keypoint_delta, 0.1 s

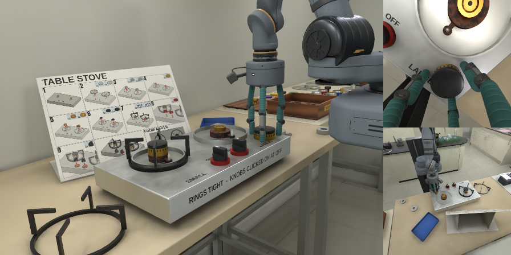R 191 271 874, 0 100 0, -66 0 75, 70. Camera 356, -1 27 96, 100 5 0

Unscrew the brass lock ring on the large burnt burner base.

R500486500
